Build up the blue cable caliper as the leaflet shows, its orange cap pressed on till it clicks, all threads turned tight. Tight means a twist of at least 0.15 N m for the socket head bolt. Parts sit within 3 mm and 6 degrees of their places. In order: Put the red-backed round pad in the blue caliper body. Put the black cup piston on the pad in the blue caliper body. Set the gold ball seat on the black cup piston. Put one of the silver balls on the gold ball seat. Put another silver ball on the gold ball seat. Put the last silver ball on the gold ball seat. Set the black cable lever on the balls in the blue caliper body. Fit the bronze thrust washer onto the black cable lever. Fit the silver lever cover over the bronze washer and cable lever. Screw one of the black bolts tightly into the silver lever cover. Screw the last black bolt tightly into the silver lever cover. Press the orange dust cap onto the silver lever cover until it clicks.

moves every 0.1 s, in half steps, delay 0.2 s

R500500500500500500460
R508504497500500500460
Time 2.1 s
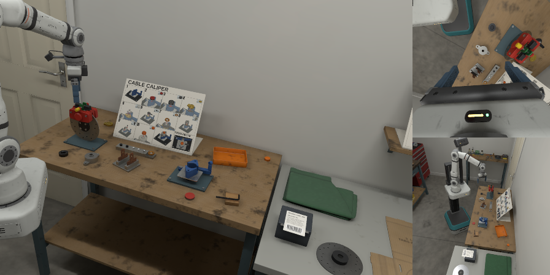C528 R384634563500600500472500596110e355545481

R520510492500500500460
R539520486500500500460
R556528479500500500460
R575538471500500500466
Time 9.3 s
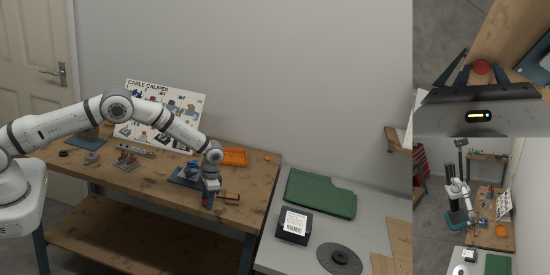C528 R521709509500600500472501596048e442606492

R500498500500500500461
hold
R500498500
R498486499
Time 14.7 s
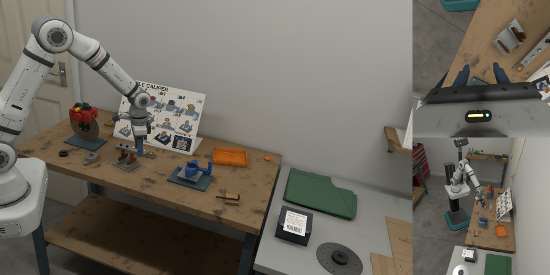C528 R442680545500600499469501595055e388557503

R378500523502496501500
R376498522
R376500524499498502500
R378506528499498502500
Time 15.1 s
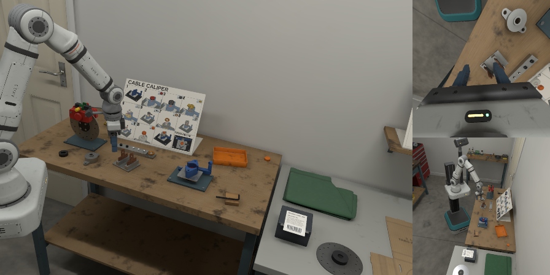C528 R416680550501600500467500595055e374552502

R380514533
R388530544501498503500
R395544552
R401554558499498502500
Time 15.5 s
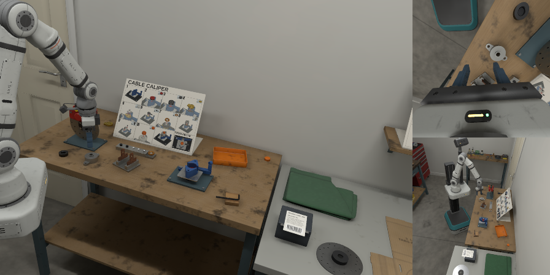C528 R390682556501600500466501594055e365551505

R407558560500498500500
R416554554502498501500
R431548548
R451540535
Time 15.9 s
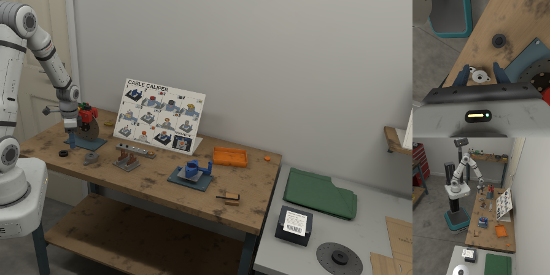C528 R370693567501600499465501594055e359557520

R465536525
R479528514
R492520507
R498510504
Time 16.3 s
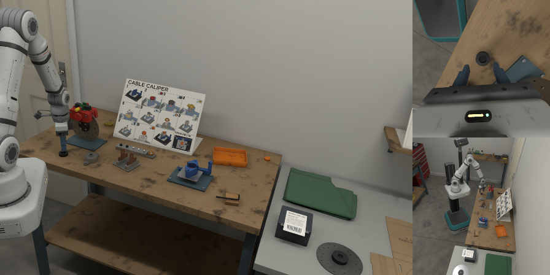C528 R361701574500600500465500594055e356562529

R500504500
hold
hold
R501510498
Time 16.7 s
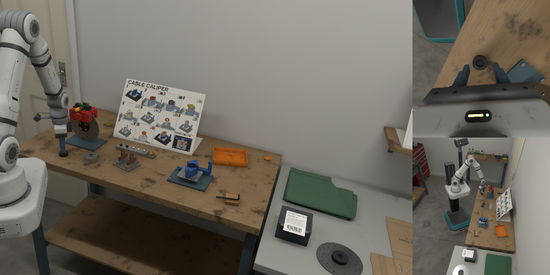C528 R360703574500600500465500594055e356563530

R500518496
R500522496
R501518498
R501514498
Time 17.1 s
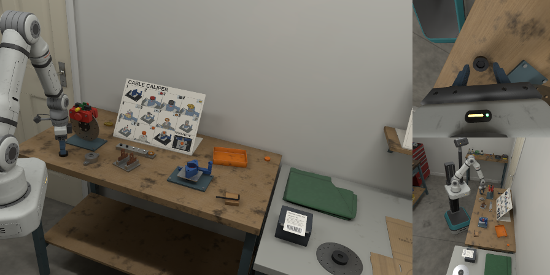C528 R360706573500600500465500594055e356565532

R500510500
hold
hold
R500500500
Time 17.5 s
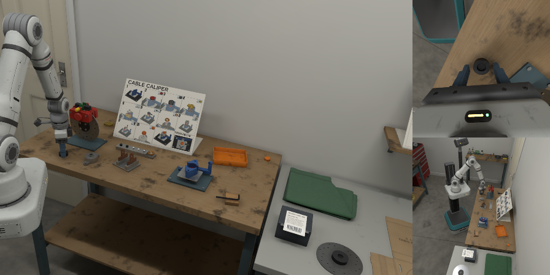C528 R360708573500600500465500594055e357566534

hold
R500500500500500500460
R500500500500500500460
R500500500500500500460
R500500500500500500460
R500500500500500500460
R500500500500500500490
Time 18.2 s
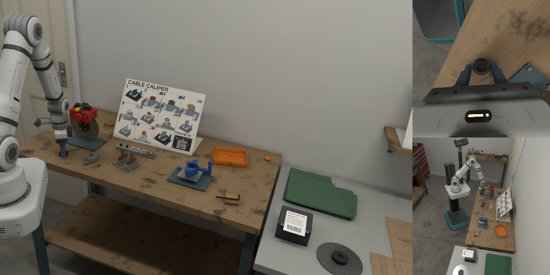C528 R360709573500600500465500594039e357566534

R501498498500500500490
R505486496500500500490
R513472491
R532460481
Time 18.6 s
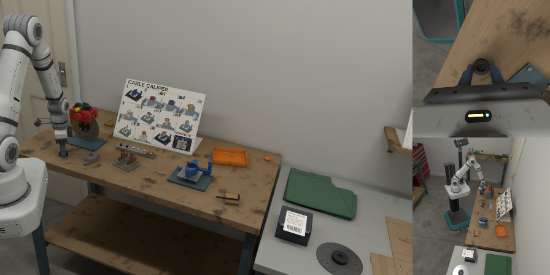C528 R360708573500600500465500594039e357566533

R550454467
R570446455
R585438447
R593436444
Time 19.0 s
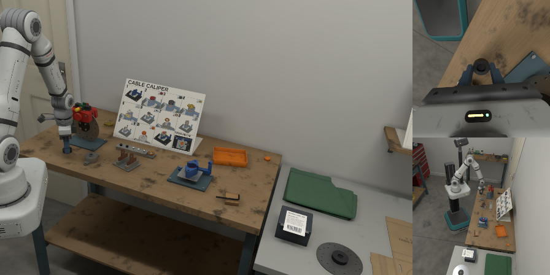C528 R370698567500600500465500594039e361559522

R595440445
R603452451
R611466458
R619480469
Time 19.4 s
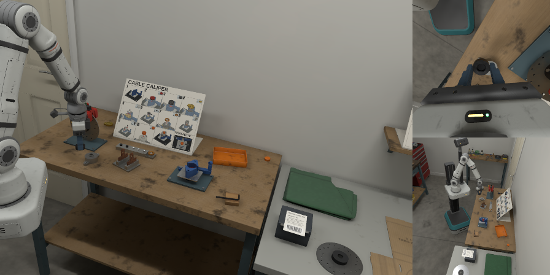C528 R390686555499600501465499594039e368552507

R623492475
R625498478
R625500478
R624500480
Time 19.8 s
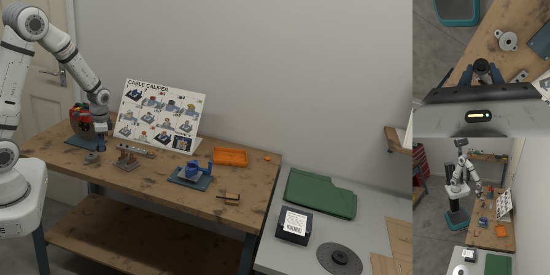C528 R415684549499600500465500594039e378554504

R624500480
R626500486
R626500490
R625500496
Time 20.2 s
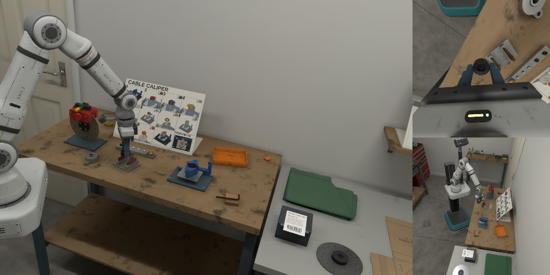C528 R442683545499600500465500594039e391559505

R624498503
R623498509
R624498512
R624498512
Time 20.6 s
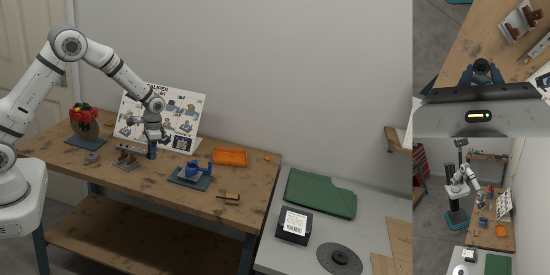C528 R468683545499600500465500594039e406568507

R620498511
R607500510
R589502510
R564510506
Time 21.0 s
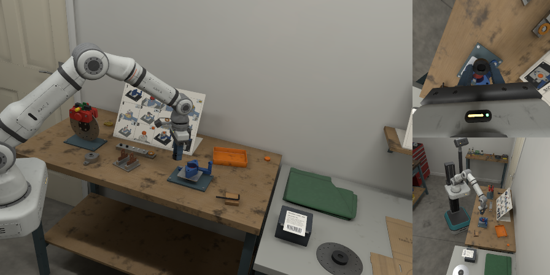C528 R493683548499600500465500594039e421583509

R543518504
R521520502
R508516502
R502508501
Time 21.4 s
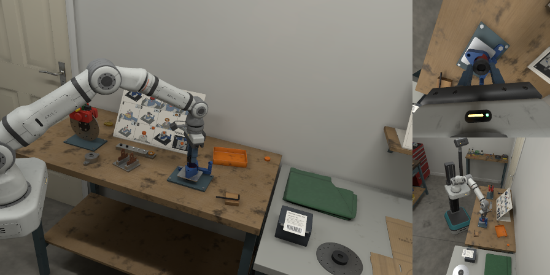C528 R504686548500600500465500594039e427592511

hold
hold
hold
R497500501
R497504501
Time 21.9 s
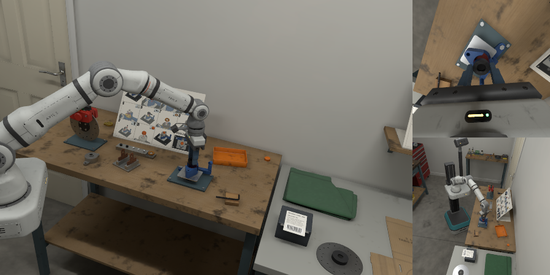C528 R504687549500600500465500594039e428593511

R498508499
R498510499
R500510500
R500510500
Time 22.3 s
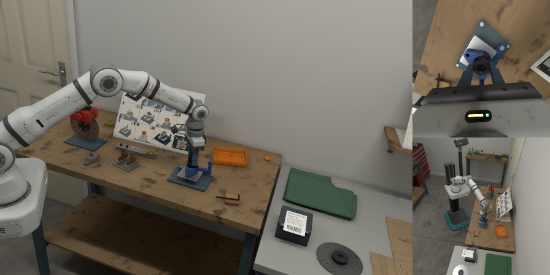C528 R504689549500600500465500594039e428593511

R500510500
R500510500
R500508500
R500506500
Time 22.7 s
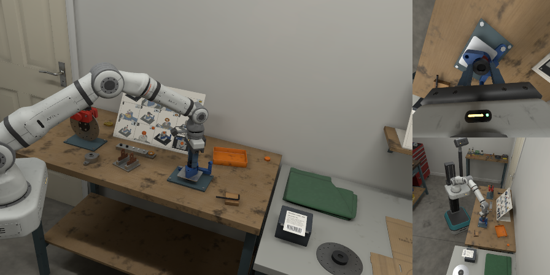C528 R504692549500600500465500594039e429594511

R498504499500500500510
R498502499500500500507
hold
hold
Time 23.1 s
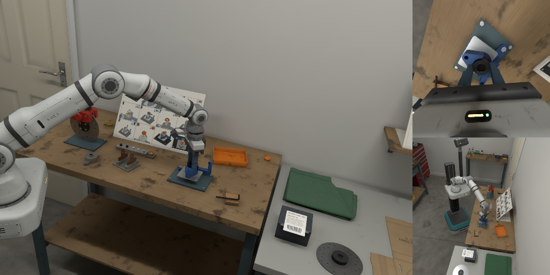C528 R504693549500600500465500594046e429595511

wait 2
R493486501500500500509
R484470505
R463456515
R444450523500502500500
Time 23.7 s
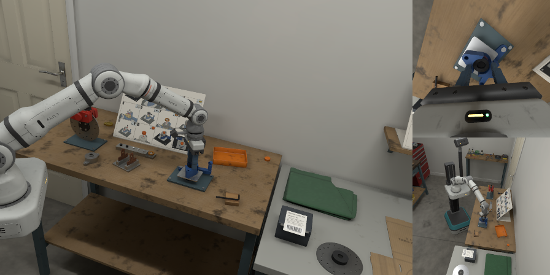C528 R503691549500600500465500594046e427592511

R421440532500504500500
R407430538500506500500
R399424541500506500500
R399426541499506502500
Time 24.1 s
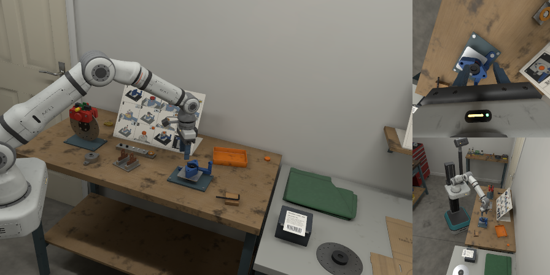C528 R490680554500600500467500594055e415579512

R398428542499508502500
R398432547501508503500
R399446561502508501500
R404462575500508500500
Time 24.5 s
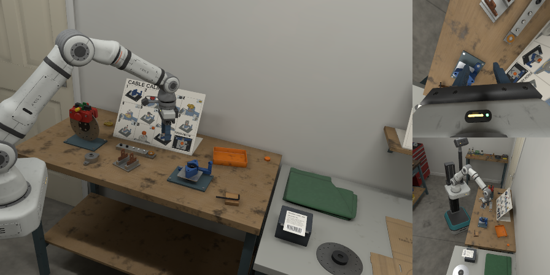C528 R468664563500600500472501596055e399566512

R410480589499508502500
R416492599499508502500
R419500602500508500500
R416500603502510501500
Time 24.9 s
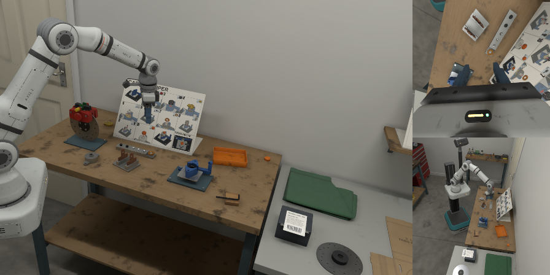C528 R448657580500600500477500597055e390565518

R416500603502510501500
R419500602502508501500
R419502602500508500500
R419500602500510500500
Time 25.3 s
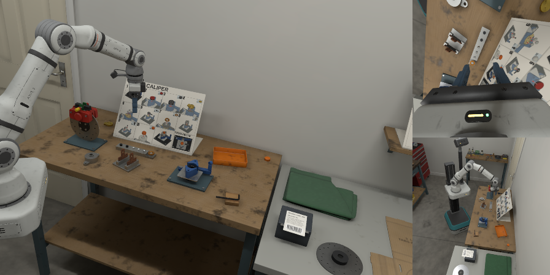C528 R431657602500600500484500599055e384569529

R417500601502510501500
R417500601502508501500
R420500601502508501500
R419502602500508500500
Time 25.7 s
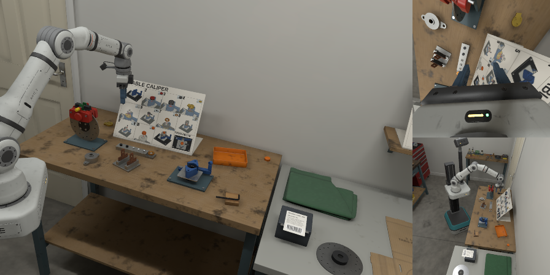C528 R414657624500600500491500600055e378579543

R420510601500508500500
R422524595502508501500
R442562569502508501500
R468600542502506501500
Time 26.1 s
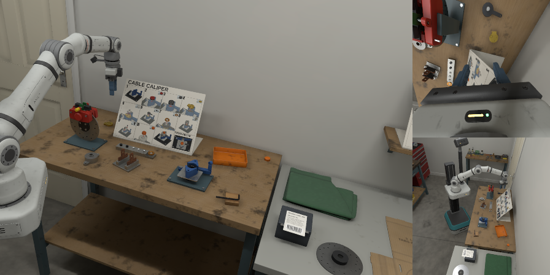C528 R397658646501600499497501600055e372598559

R488622519502506501500
R496626507500506500500
R500614500500504500500
R500596500502504501500
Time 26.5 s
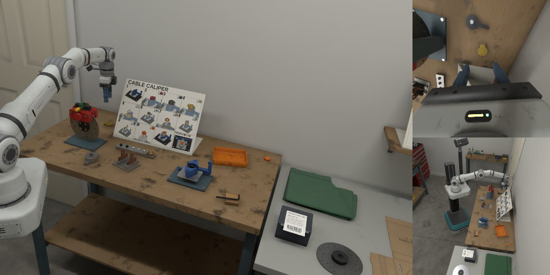C528 R390680654500600500502500600055e371611565

R501574498
R501556498
R500538500
R500524500
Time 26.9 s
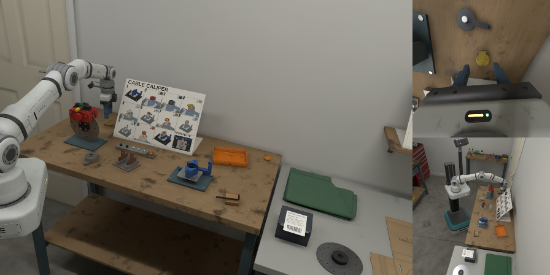C528 R390699654500600500505500600055e371617567

R500510500
hold
hold
hold
